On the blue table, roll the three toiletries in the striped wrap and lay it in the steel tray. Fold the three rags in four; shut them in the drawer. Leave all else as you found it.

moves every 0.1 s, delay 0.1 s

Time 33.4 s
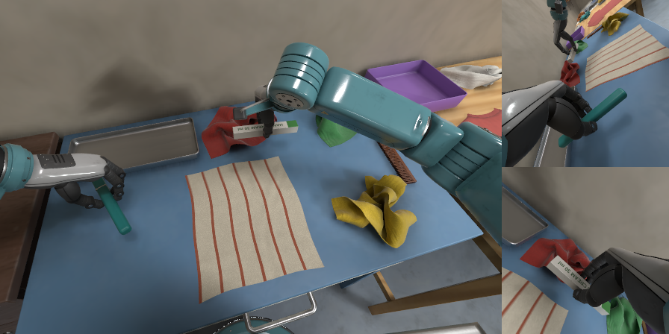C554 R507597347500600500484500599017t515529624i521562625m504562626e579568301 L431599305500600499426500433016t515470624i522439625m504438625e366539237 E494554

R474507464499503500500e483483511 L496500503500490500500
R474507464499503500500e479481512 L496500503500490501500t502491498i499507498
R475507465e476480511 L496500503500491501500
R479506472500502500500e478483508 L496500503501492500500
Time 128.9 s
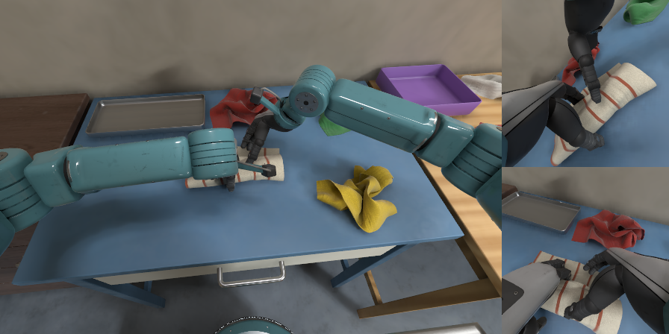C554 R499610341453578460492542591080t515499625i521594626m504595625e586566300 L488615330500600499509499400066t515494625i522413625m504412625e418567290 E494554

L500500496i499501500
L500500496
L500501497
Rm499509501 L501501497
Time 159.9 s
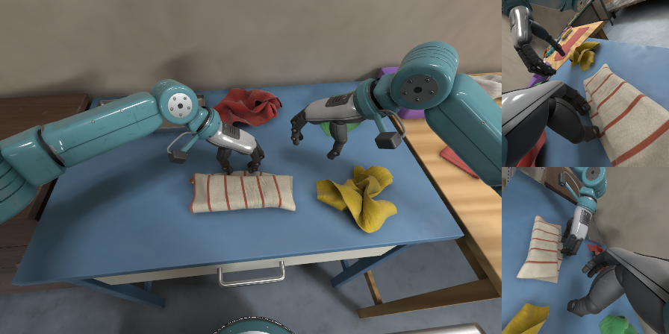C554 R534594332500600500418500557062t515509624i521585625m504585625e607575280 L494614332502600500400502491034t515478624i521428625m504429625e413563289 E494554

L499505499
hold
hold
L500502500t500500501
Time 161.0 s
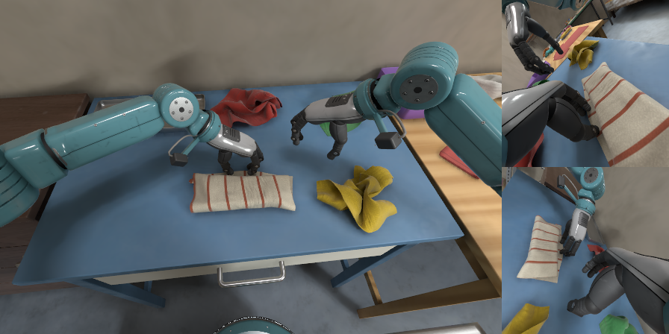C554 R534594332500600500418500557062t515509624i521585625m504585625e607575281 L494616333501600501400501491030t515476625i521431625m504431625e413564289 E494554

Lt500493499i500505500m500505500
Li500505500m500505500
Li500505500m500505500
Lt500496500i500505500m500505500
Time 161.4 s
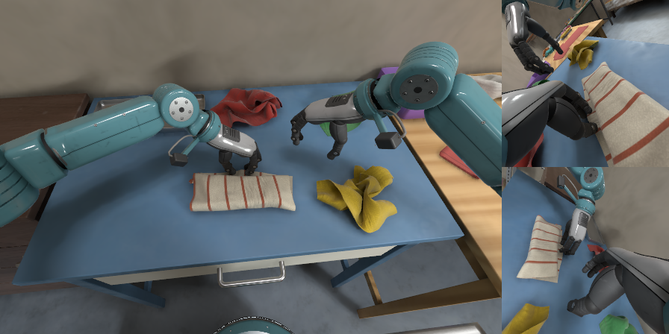C554 R534594332500600500418500557062t515509624i521585625m504585625e607575281 L494616332501600501400501491018t515471624i521437625m504438625e413564289 E494554

Lt500496500i500505500m500505500
Lt500496500i500506500m500505500
Lt500495500i500506500m500505500
L500503500t500495500i500506500m500505500
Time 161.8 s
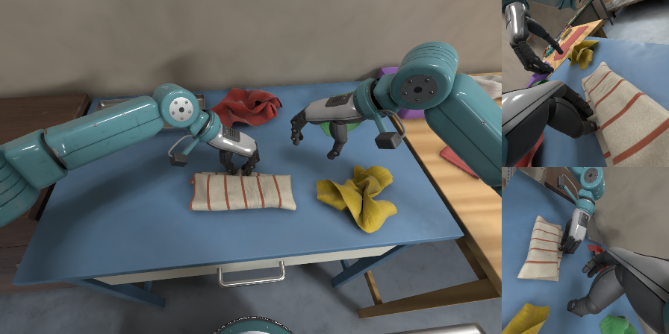C554 R534594332500600500418500557062t515509624i521585625m504585625e607575281 L494616332501600501400502491009t515468624i521443626m504444625e413564289 E494554

Lt500494500i500507499m500505500
Lt500494500i500507499m500506500
Lt500493500m500505500
Lt500492500
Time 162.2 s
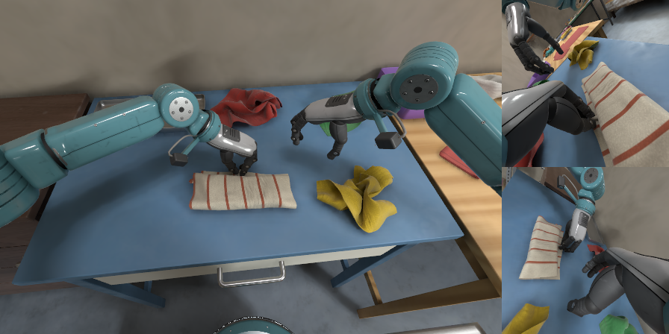C554 R534594332500600500418500557062t515509624i521585625m504585625e607575281 L494616333502600501400502491000t515464625i521450626m504450626e413564289 E494554

Lt500492498i500504499m500502499
L499503500t501488496i499507497m500503498
Lt501485494i499509496m501503498
hold
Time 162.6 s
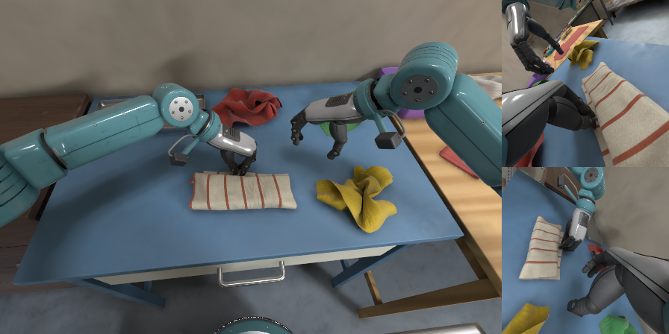C554 R534594332500600500418500557062t515509624i521585625m504585625e607575281 L494616333501600501400501491000t515463626i522450626m504454625e413564289 E494554

hold
Lt502486496
hold
L500503500
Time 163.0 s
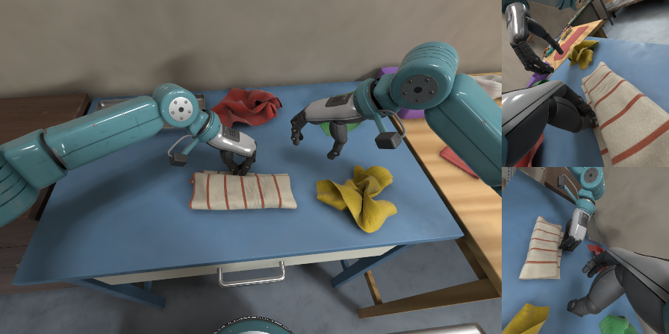C554 R534594332500600500418500557062t515509624i521585625m504585625e607575281 L494616332502600501400502491000t514462625i523450625m505455624e413564289 E494554

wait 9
L500502500
hold
hold
L500500500
L500498500
L501494500500500501500
L501489499
L501485498500500501500
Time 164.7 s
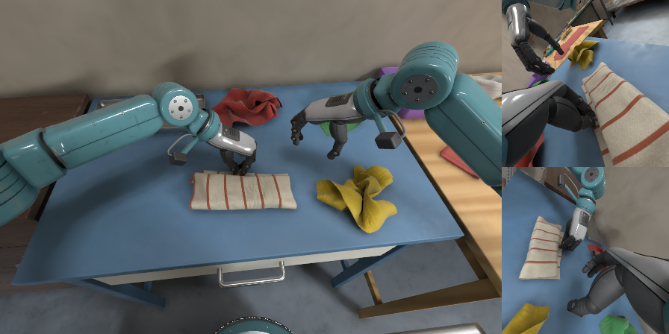C554 R534594332500600500418500557062t515509624i521585625m504585625e607575280 L494615332501600500400501491000t514461625i523450625m505454625e413563289 E494554

L500483498
L500482497
L500480497
L500479497
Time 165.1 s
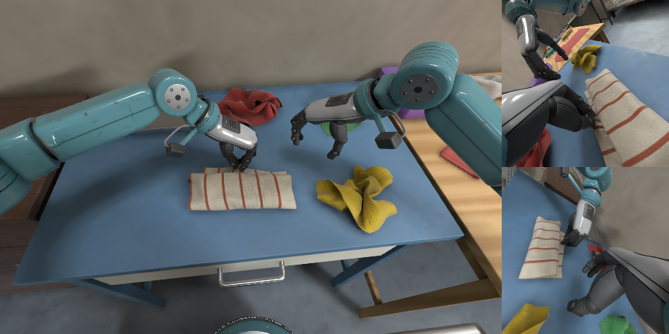C554 R534594332500600500418500557062t515509624i521585625m504585625e607575280 L494608331500600501400500491000t514461625i523450625m505454625e412560290 E494554

L500478496
L501479496
L501480496499500500500
L500483497
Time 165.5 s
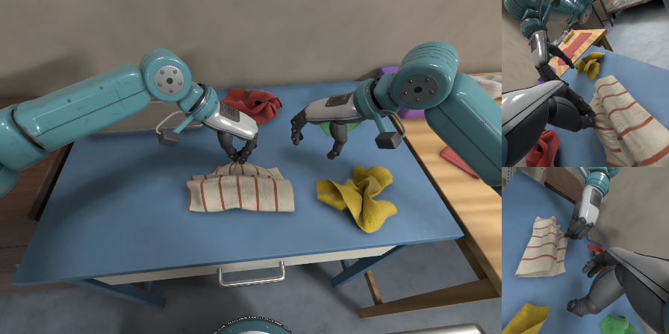C554 R534594332500600500418500557062t515509624i521585625m504585625e607575280 L494599330500600501400500491000t514461625i523450625m505454625e411556291 E494554

L500488498
L500494499
hold
hold
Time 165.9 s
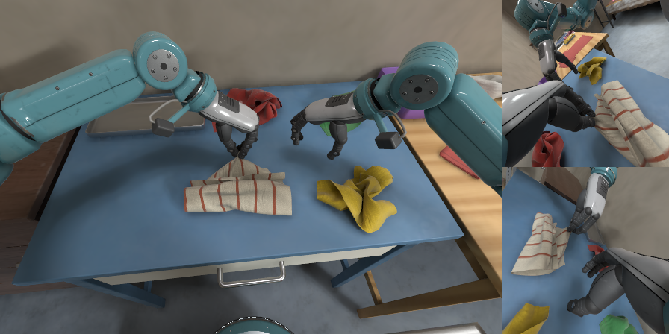C554 R534594332500600500418500557062t515509624i521585625m504585625e607575280 L494594329500600500400500491000t514461625i523450625m505454625e411554291 E494554

hold
hold
R501500500500501500500 L500502504
R501500499500502500500 L499505509
R502500499500504500500 L498508515e506499503
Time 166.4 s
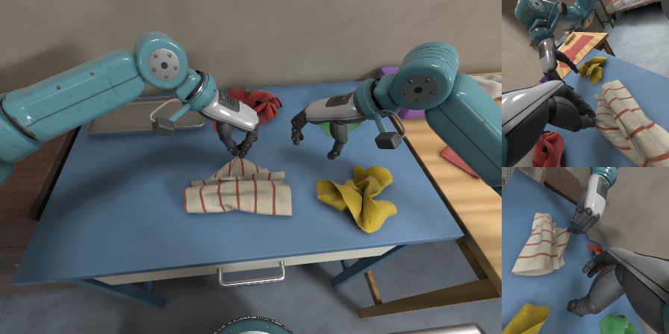C554 R534594332500600500418500558062t515509624i521585625m504585625e607575280 L494594330500600500400500491000t514461625i523450625m505454625e411554292 E494554

R503500498500505500500 L498509518
R503500498500505500500 L498510520
R502500498501506500500 L498512519
R501500498500507500500 L498514518501499500500
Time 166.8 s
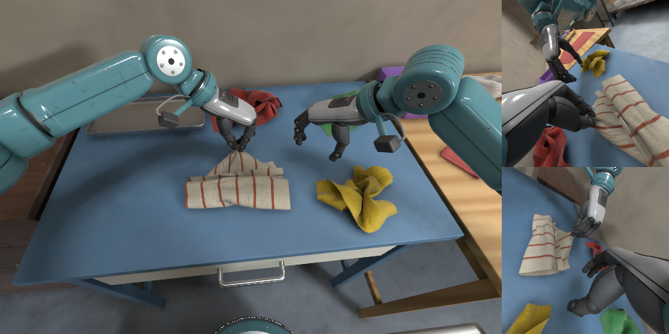C554 R535594332500600500423500563062t515509624i521585625m504585625e608575279 L493598338500600499400500491000t514461625i523450625m505454625e414555293 E494554

R501500498500508500500 L498515517
R500500498500508500500 L498516517
R500500498500508500500e501499499 L498516516
R499500498500509500500 L498515515
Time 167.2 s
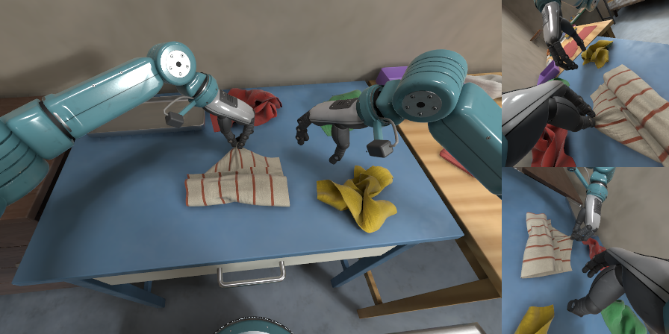C554 R535594331500600500431500572062t515509624i521585625m504585625e608576278 L493605345500600500400500490000t514461625i523450625m505454625e419557294 E494554

R500500498500509500500 L498513513
R499500497500508500500 L499512511
R498500498500508500500 L499511510
R498500498500508500500 L499510509
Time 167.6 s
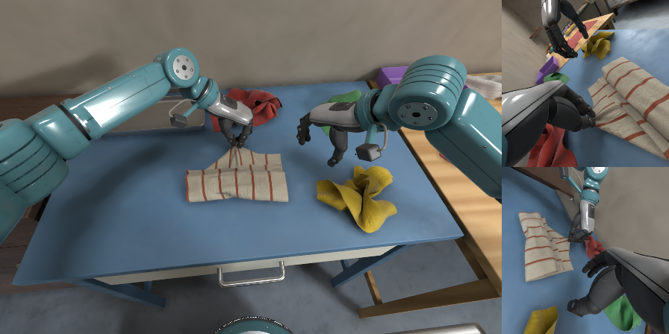C554 R535594330500600500440500580062t515509624i521585625m504585625e608576278 L492611350500600500400500491000t514461625i523450625m505454625e424559294 E494554

R498500498500507500500 L499510508
R499500498500506500500 L499509507
R499500498500504500500 L499506505
L500503502
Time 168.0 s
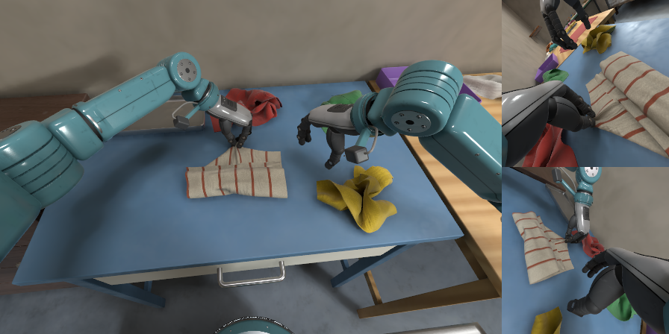C554 R535594329500600500449500586062t515509624i521585625m504585625e606577279 L492614354500600500400500490000t514461625i523450625m505454625e429560295 E494554

R499500500500501500500
hold
hold
L500497498
